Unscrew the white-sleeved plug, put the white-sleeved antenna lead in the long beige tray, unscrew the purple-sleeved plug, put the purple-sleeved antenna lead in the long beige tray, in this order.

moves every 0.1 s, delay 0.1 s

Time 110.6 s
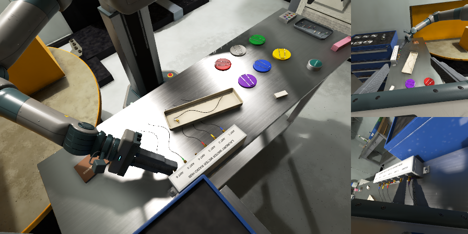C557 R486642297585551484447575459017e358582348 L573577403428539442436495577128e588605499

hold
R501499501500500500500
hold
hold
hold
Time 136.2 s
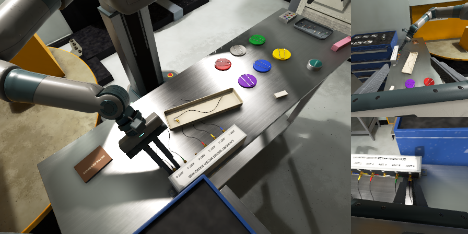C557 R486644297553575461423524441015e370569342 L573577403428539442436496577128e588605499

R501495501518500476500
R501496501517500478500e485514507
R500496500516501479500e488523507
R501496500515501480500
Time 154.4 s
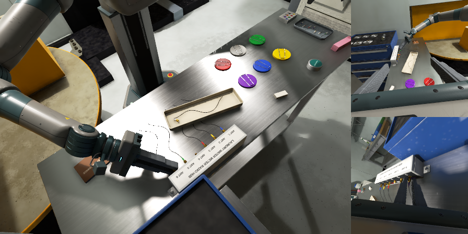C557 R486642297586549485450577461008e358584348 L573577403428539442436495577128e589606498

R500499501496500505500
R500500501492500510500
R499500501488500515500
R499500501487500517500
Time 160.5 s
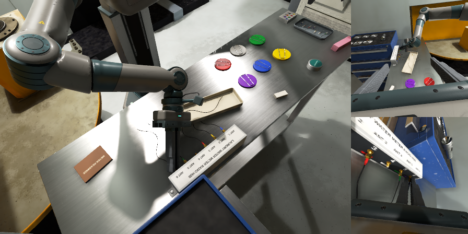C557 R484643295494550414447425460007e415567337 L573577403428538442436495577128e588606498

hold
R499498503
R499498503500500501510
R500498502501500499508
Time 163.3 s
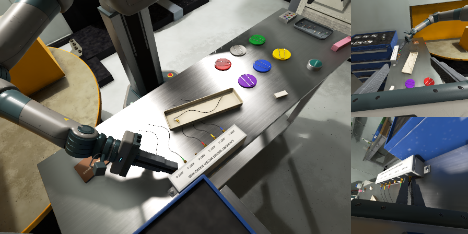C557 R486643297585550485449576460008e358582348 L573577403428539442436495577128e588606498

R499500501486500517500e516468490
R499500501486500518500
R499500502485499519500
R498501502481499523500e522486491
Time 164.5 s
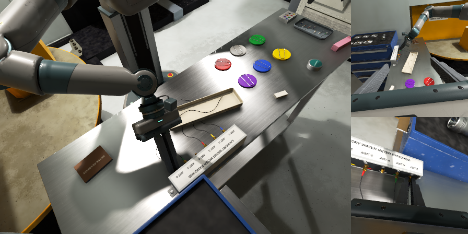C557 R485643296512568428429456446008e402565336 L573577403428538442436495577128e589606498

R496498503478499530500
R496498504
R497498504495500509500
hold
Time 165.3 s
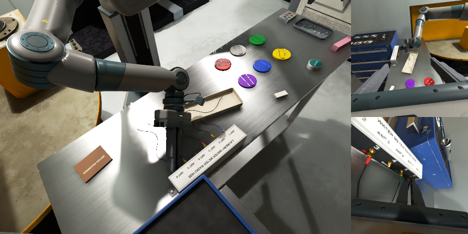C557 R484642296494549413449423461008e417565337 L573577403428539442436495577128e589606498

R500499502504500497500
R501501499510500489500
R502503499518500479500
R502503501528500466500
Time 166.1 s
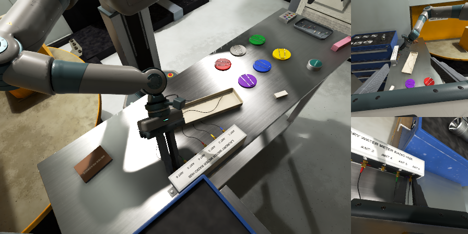C557 R485645296525576440423478440015e383567338 L573577403428538442436496577128e588606499

R502493502533500456500
R502491500526500465500
R502493500521500471500
R502495501519500474500
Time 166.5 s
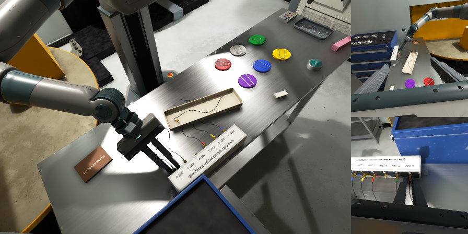C557 R486644297560573467426535443015e366571344 L573577403428539442436496577128e588606499

R501495501518500476500e484515507
R500496500516501477500e486521507
R500496499515501479500e488530508
R500496499514501480500e490536509
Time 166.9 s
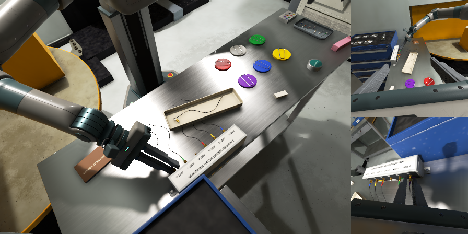C557 R486643298577560479438562452015e360576346 L573577403428539442436495577128e588606498

R500496500512500484500
R500497501509500488485
hold
R500499501501500497500
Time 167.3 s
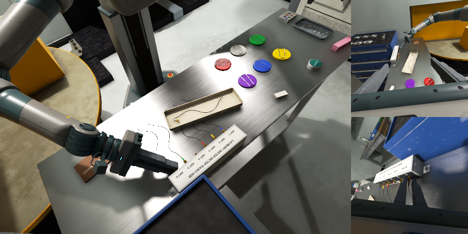C557 R486642297586549486449577461008e358585349 L573577403428539442436495577128e588606498

R500499501497500504500
R500500501493500509500
R499500501489500514500
R499500501487500516500
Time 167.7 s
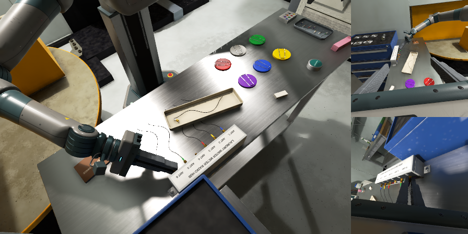C557 R486642297585551485448575460007e358583348 L573577403428539442436496577128e588606498

R499500501485500518500e516471490
R499500501485499518500
R499501502482499522500
R498501501478499527500e528488489
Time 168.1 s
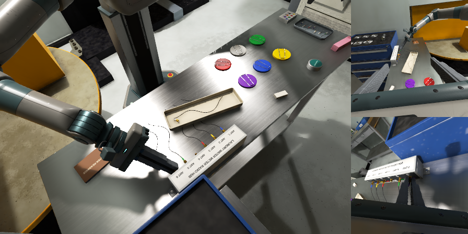C557 R486643297574563476435558450007e362573345 L573577403428539442436495577128e588606498

R498501501474500532500
R498502500470500538500e553484483
R497501500464499545500
R496501499460499550500e591484482
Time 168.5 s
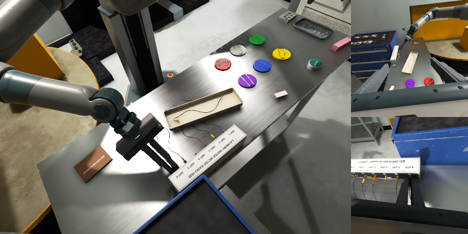C557 R485643296547576455421513440007e376568340 L573577403428539442436495577128e589606498

R496500500458499553500e605489487
R495498500460500551500
R495497501465501545500
R496497502473501535500
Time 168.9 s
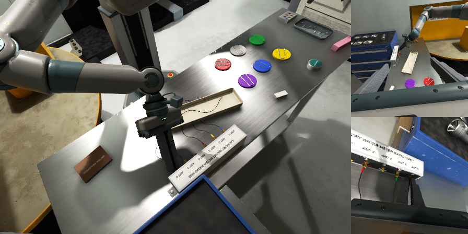C557 R484643296513568427430454445007e397565337 L573577403428538442436496577128e589606498

R497498502483501523500
hold
hold
R499499502
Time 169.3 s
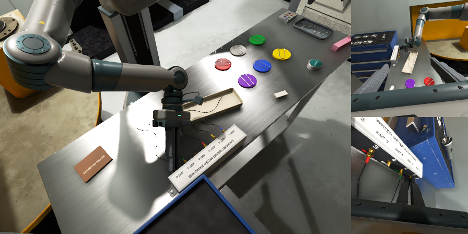C557 R484642296494550414448424460007e415567337 L573577403428538442436495577128e589606498

hold
hold
R498499502
R497498504501500499500
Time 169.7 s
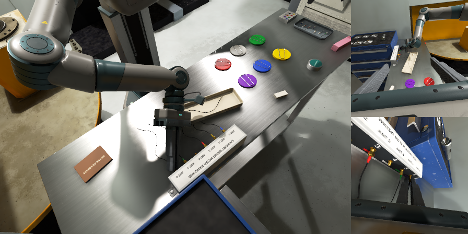C557 R484642296493549413450423461007e417567337 L573577403428538442436495577128e589606498

R495495506502500496500
R494490507504500494500
R493485509508500490500
R492479511511500487500e465484498 Le500499498
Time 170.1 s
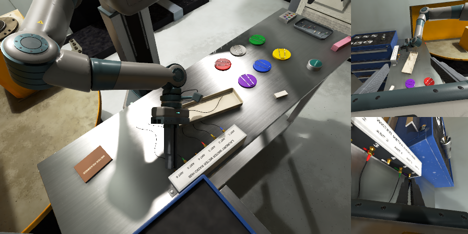C557 R482640298495553415446427458007e412566337 L573577403428538442436495577128e589606498

R491473513514500483500e453480498
R489467515517500479500
R487462518519500477500
R486457521520499475500
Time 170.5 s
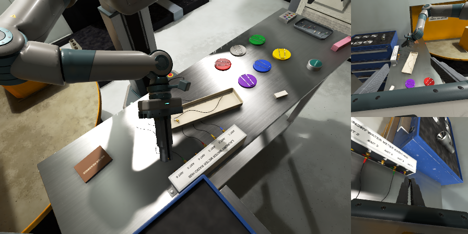C557 R479632302507565425433447448007e396560337 L573577403428538442436495577128e588606499

R484453524519498475500
R482451527518498476500
R480449530516497479500
R480449532514496482500
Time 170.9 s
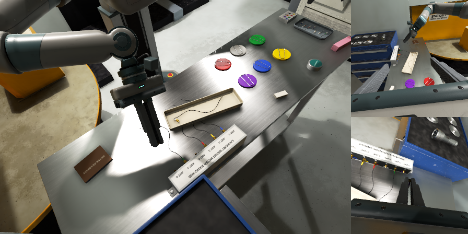C557 R474618310527574438424477439007e373556341 L573577403428538442436495577128e588606499

R484449534512495485500e451491519
R488451535509495488500e462488517
R497454536507494491500e477489511
R505458537504494493500e490487506
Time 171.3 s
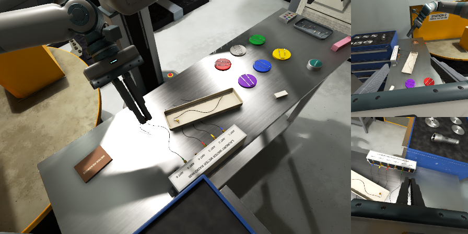C557 R470603320541575448425495434007e358553347 L573577403428539442436495577128e589606498

R516464537503493495500e506488499
R524470537501493496500e517485495
R530476535500493497500
R533481533499493498500
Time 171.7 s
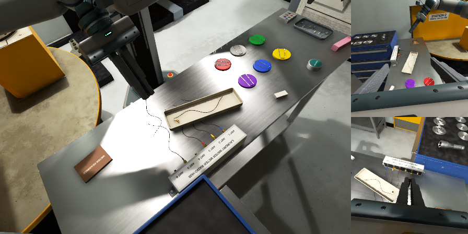C557 R477593331548574453430500429007e361549347 L573577403428539442436495577128e589606498

R531487529499494498500
R529491525499494499500
R523495521499495499500
R518497516499496499500
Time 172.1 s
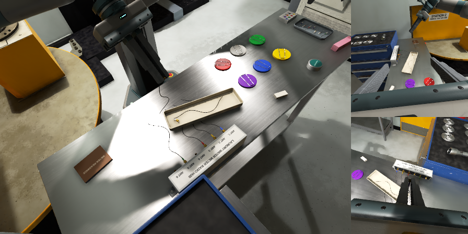C557 R486590339552573455434500425007e370546344 L573577403428539442436495577128e589606498

R511498511
hold
hold
hold
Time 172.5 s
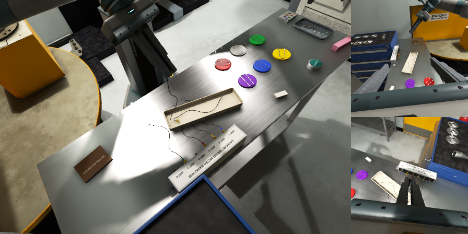C557 R489589341553572455436500423007e373545343 L573577403428538442436495577128e589606498

hold
hold
hold
hold
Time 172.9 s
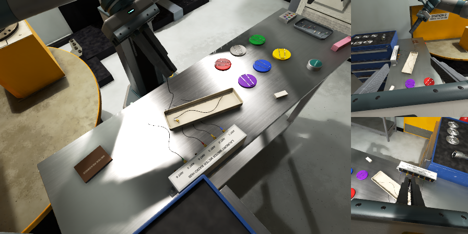C557 R489589341553572456436500423007e373545343 L573577403428539442436495577128e589606498

hold
hold
hold
hold
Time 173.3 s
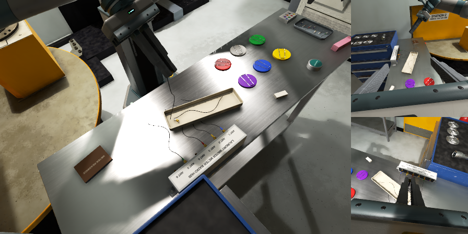C557 R489589341553572456436500423007e373545343 L573577403428538442436495577128e589606498

hold
hold
hold
hold
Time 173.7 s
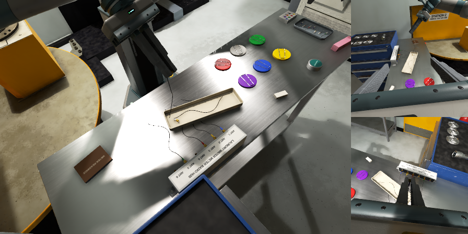C557 R489589341553572456436500423007e373545343 L573577403428538442436495577128e589606498

hold
hold
R499505504
R500512507500501500500e505503497
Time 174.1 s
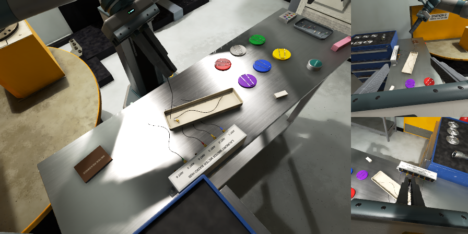C557 R489589341553572456436500423007e373545343 L573577403428538442436495577128e589606498

R502521510e510505496
R506527512500502500500e517506494
R515530512500500501500
R524531510501499502500
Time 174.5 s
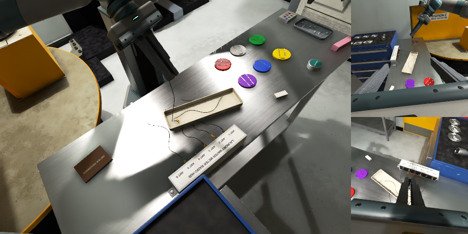C557 R491597344552572455435500424007e377547341 L573577403428539442436495577128e589606498

R533529506502497503500
R539529505503496503500
R541530507503495503500e545508493
R540532510502495503500
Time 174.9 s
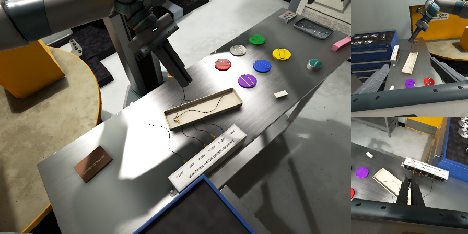C557 R502606345551575459438500422007e390549339 L573577403428539442436495577128e589606498

R537533513502495502500
R535534515502495502500
R531535515502496502500
R529534515501496502500e540516500
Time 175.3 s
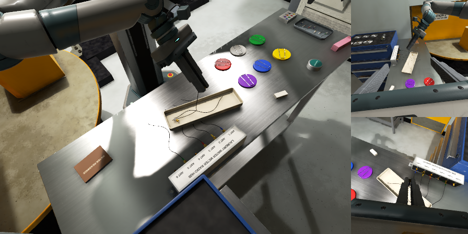C557 R513617349551578463442500419007e403553337 L573577403428539442436495577128e589606499

R526533514501497502500
R524532513501497502500
R522531512501497501500
R521530512501497501500
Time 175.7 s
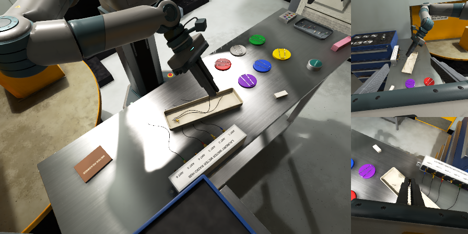C557 R520626352550579465444499417007e411557337 L573577403428538442436495577128e589606499

R520529511501497501500e526516503
R520528511
R520527510501498501500
R520526511
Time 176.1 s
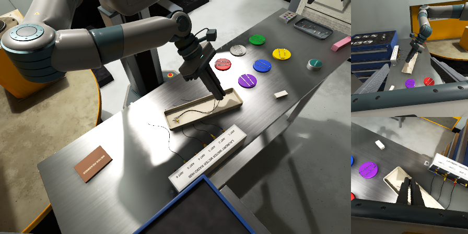C557 R528637356550580468446500416007e421563338 L573577403428538442436495577128e589606498

R520525511
R520522511
R519517509
R515512508
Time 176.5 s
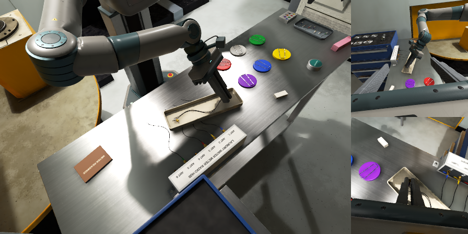C557 R534644359550581469447500415007e429569339 L573577403428538442436495577128e589606498

R510506505500500500500
hold
hold
hold
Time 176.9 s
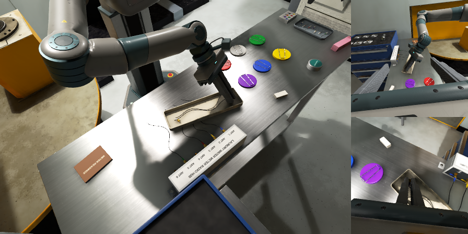C557 R537646360550581469447500415007e432570340 L573577403428538442436495577128e589606498

hold
R499500501500500500510
R499500501500500500507
R499498501
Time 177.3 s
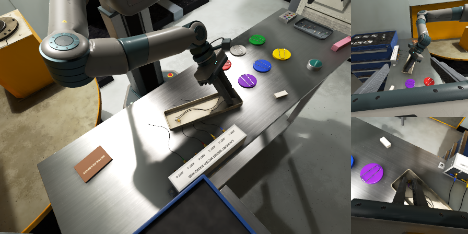C557 R537646360550581469447500415016e432570340 L573577403428538442436495577128e589606498

R499493500e501493500
R499486500500500500504
R497475501
R495465503500500500516
